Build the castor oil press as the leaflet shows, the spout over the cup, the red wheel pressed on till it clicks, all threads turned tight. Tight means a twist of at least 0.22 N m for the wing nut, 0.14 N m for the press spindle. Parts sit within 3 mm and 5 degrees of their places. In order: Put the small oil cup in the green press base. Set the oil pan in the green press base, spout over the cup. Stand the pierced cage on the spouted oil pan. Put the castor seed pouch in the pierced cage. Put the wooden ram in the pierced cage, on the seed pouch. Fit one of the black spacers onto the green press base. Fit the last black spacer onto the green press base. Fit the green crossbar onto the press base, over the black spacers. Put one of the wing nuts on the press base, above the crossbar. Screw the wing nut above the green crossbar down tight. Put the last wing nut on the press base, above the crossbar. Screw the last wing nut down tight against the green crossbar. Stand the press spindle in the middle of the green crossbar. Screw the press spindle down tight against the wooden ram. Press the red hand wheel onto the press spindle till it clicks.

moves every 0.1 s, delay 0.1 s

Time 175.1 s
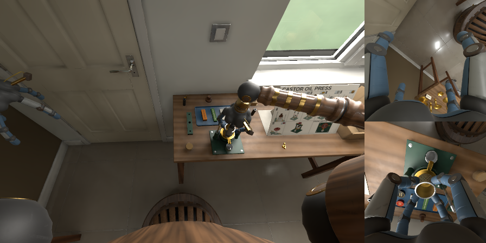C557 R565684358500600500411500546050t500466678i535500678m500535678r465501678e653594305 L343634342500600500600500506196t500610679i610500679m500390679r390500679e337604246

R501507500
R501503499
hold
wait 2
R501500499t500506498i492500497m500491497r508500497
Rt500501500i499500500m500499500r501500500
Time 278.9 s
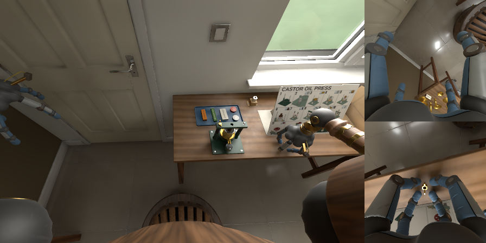C557 R647708344500600500446500584037t500472679i528500679m500528679r472500679e666601248 L343633343500600500600500506196t500610679i610500679m500390679r390500679e336604247

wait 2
Rt500499500
Rt500503500i498500500m500497500r502500500
Rt500505500i495500500m500495500r505500500
hold
Rt500505500i495500500m500495500r505500500
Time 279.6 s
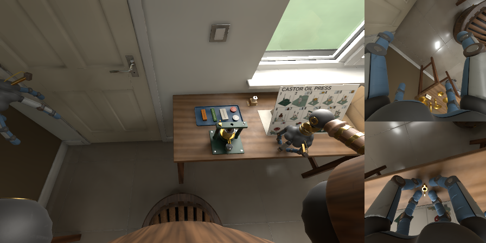C557 R647708344500600500446500584029t500476679i525500679m500524679r475500679e666601248 L343634343500600500600500506196t500610679i610500679m500390679r390500679e336604247

Rt500505500i495500500m500495500r505500500
Rt500505500i495500500m500495500r505500500
Rt500505500i495500500m500495500r505500500
Rt500505500i495500500m500495500r505500500
Rt500505500i495500500m500495500r505500500
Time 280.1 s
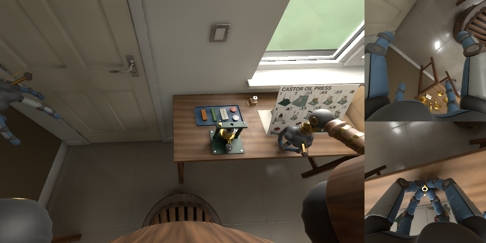C557 R647708344500600500446500584014t500484679i518500679m500518679r482500679e666601248 L343634343500600500600500506196t500610679i610500679m500390679r390500679e336604247

Rt500503500i495500500m500497500r506500500
Rt500500499m500500499r501500499
Rt500505497i493500496m500492496r507500496
Rt500510495i488500492m500486492r513500492
Rt500513494i484500490m500481490r518500490
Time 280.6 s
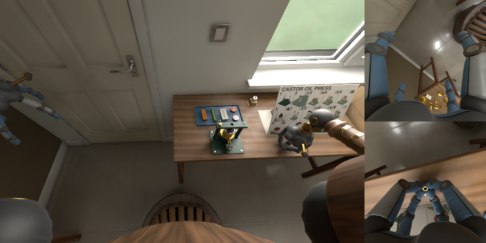C557 R647708344500600500446500584011t500486679i515500679m500516679r484500679e666601248 L343634343500600500600500506196t500610679i610500679m500390679r390500679e336604247

hold
hold
R500489500t500511493m499483490
R499476500500499500500
R494466501500496500500
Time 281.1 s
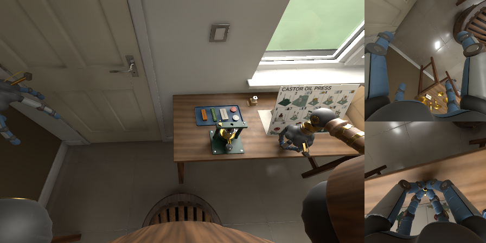C557 R647703345500600500445500584010t500486679i514501678m500516679r485500679e667599248 L343633343500600500600500506196t500610679i610500679m500390679r390500679e336604247

R487462501500492500500e507477504
R477462504500489501500e507477510
R468463507500487500500
R462466508500486500500
R460469509499486501500
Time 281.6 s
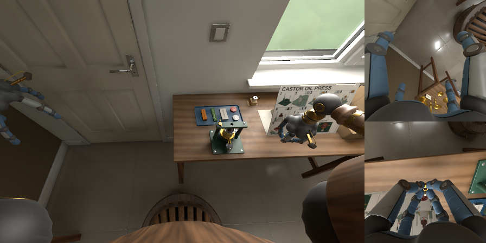C557 R633683348501600501429500570010t500486679i514501678m500516679r485500679e670587253 L343633343500600500600500506196t500610679i610500679m500390679r390500679e336604247

R459472508499487501500
R458473509500487500500e500487530
R457474509500486500500e499486533
R456474509500486501500e497489534
R456475509500487501500e495491536
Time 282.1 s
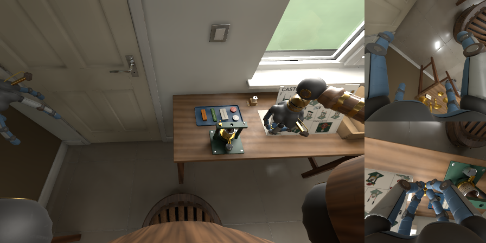C557 R609668353500600501413500549010t500486679i514501678m500516679r485500679e670581269 L343634342500600500600500506196t500610679i610500679m500390679r390500679e336604247

R456476509500487501500e493492538
R458478509500487501500i485498491m498483490r516502490e490492540
R459480508500488500500
R464485507500489500500
R469491506500491501500
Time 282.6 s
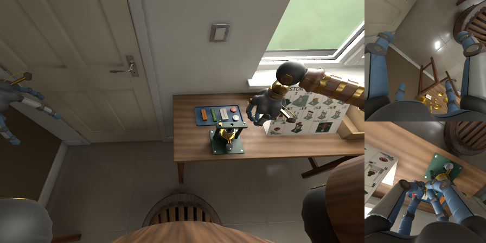C557 R587657358500600500404500528010t500486679i514500678m500516679r485500679e665576289 L343633342500600500600500506196t500610679i610500679m500390679r390500679e337604247

R479502504500494501500
R490512501500496501500
R497514500
R500511499
R501506499
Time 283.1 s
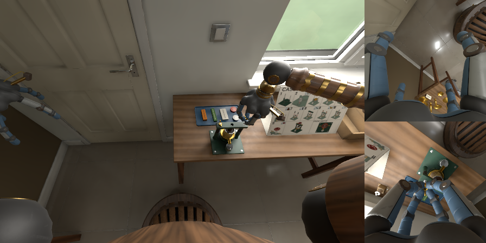C557 R580661359499600500402499521010t500486679i514500678m500516679r485500679e662580294 L343633342500600500600500506196t500610679i610500679m500390679r390500679e336604247

R501502499
hold
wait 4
R502500499
hold
hold
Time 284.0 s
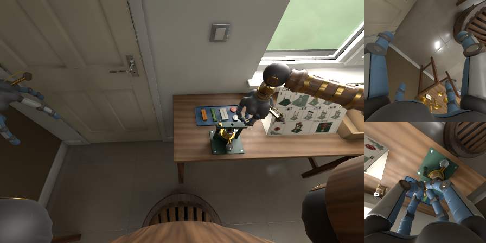C557 R581662359499600500402499521010t500486679i514500678m500516679r485500679e662580294 L343633342500600500600500506196t500610679i610500679m500390679r390500679e337604247

hold
R500501499500500499500
R500504499
R500506499
R500507498i485500491m497482489r516501491e499501502
R501506499
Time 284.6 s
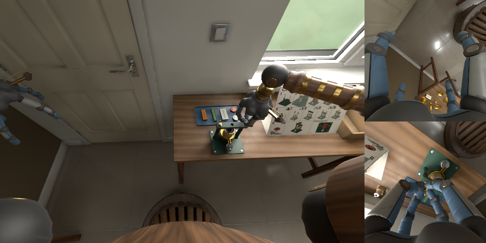C557 R581664359500600500402500521010t500486679i514500678m500516679r485500679e662581295 L343633342500600500600500506196t500610679i610500679m500390679r390500679e337604247

R501504499
R500502499
hold
hold
R501502499t500511494i486498492
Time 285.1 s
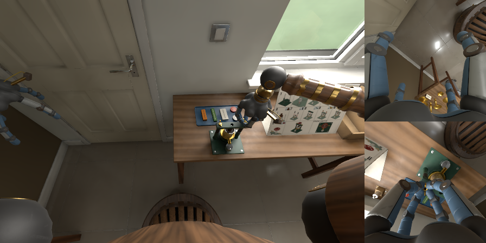C557 R580666359500600500402500521010t500486679i514501678m499515679r484500679e662581295 L343634342500600500600500506196t500610679i610500679m500390679r390500679e337604247

R501504499500501500500
R501503499500508500500
R501500499500514500500
R501500499500517500500
R501500499500517500500
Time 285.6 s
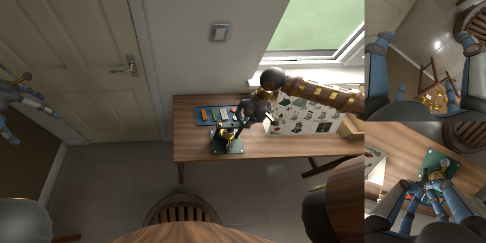C557 R581667359500600500408500538010t500486679i514500678m500515679r485500679e662584294 L343634342500600500600500506196t500610679i610500679m500390679r390500679e337604247

R501500499500517500500
R500500499500517500500
R500500499500517500500
R501500499500516500500e499504500
R501500499500510500500
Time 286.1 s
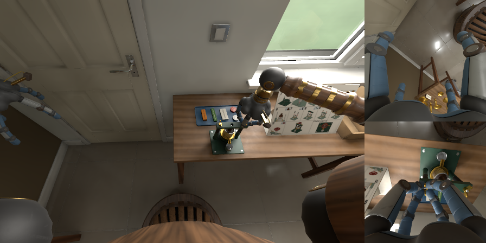C557 R580667359500600500424500565010t500486679i514499678m500515679r485500679e661588293 L343634342500600500600500506196t500610679i610500679m500390679r390500679e337604247

hold
Ri486500492
hold
Rt500508495i489500494m497487492r512500493
Rt500503499i496500498m499495498r504500498
Rt500499500i501500500m500501500r499500500
Rt500499500i501500500m500501500r499500500
Rt500498500i502500500m500502500r498500500
Rt500498500m500502500r498500500
Rt500494500i506500500m500505500r494500500
Rt500489500i511500500m500510500r490500500
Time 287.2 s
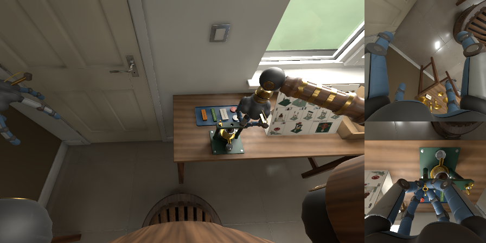C557 R581667359500600500426501568017t500483679i517500679m500519679r482500679e661588293 L343634342500600500600500506196t500610679i610500679m500390679r390500679e337604247

Rt500485500i515500500m500515500r485500500
Rt500484500i517500500m500517500r483500500
Rr488500500
hold
Rt500498500
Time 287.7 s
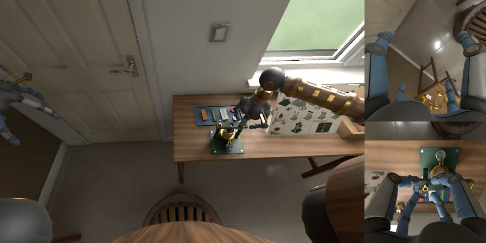C557 R581667359500600500426501568056t500463679i537500678m500538679r463500679e661588293 L343634342500600500600500506196t500610679i610500679m500390679r390500679e337604247

hold
R500499500
R498498505
R496498510
R495498513
R495497511
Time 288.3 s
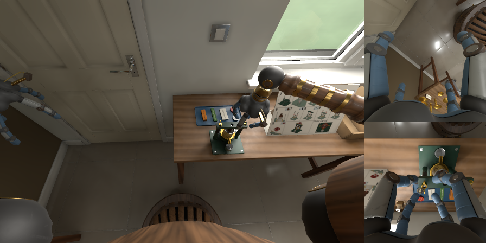C557 R579667362500600499426501567058t500461679i538500679m500539679r461500679e659588297 L343634342500600500600500506196t500610679i610500679m500390679r390500679e337604247

R492498499
R488499489
R483500490
R480500499
R483500510
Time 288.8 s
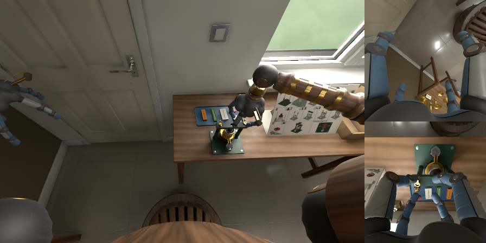C557 R572666361501600500426501567060t500459680i538500679m500539679r461500679e656590302 L343634342500600500600500506196t500610679i610500679m500390679r390500679e336604247

R490500518t500503499e489498520
R501500520t500504498
R512499518t500504498
R520499509
R523500500
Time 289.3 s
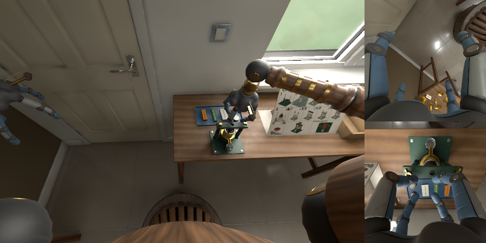C557 R572666369500600499427501568056t500464678i538500679m500539679r461500679e655589306 L343634342500600500600500505196t500610679i610500679m500390679r390500679e337604247

R520500489
R513500481t500496502
R501500478t500495502
R490501480t500494503
R483501488t500495502e495502509
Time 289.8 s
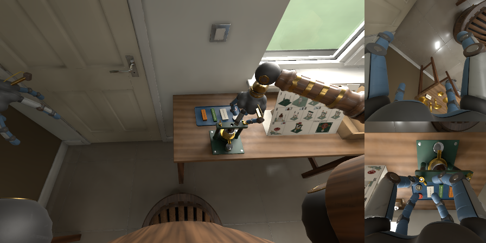C557 R576666363500600500426500567057t500463678i538500679m500539679r461500679e658589299 L343633342500600500600500506196t500610679i610500679m500390679r390500679e336604247

R479500499t500498501
R483500510
R489500517t500502499
R501500519t500504498
R512500518t500505498
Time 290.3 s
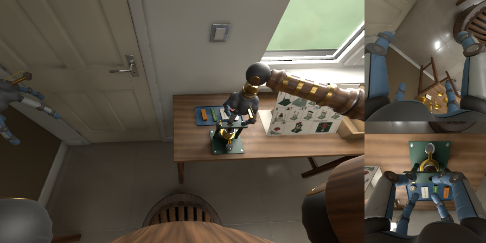C557 R568666366500600499426501568062t500457680i538500679m500539679r461500679e653590307 L343633342500600500600500505196t500610679i610500679m500390679r390500679e337604247

R522499511t500503499
R524499500
R520500489
R513501481e510497483
R502500478t500495502
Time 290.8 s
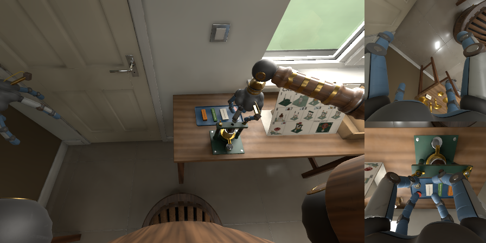C557 R577666367500600500426500568053t500466677i538500679m500539679r461500679e658588300 L343633342500600500600500505196t500610679i610500679m500390679r390500679e337604246

R492500480t500494503
R483501488t500494503
R479501498
R483500508
R489500516t500502499
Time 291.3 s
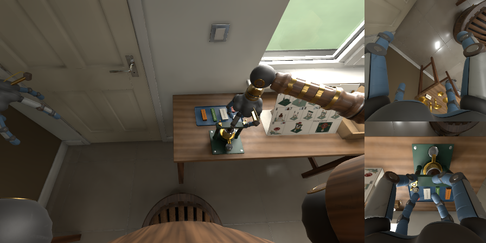C557 R570667362501600500426501567063t500457681i538500679m500539679r461500679e655590304 L343633342500600500600500506196t500610679i610500679m500390679r390500679e336604247

R500500519t500504498
R512500518t500506498
R522499511t500504498e506494493
R524499501e510493487
R521500490
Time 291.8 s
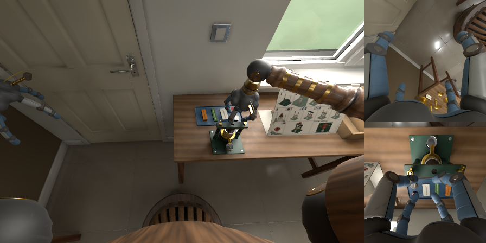C557 R574667369500600499427501568055t500464678i538500679m500539679r461500679e656589304 L343634342500600500600500505196t500610679i610500679m500390679r390500679e337604247

R514501481
R502500478t500495502
R492500479t500494503
R483501487t500494503
R479501497
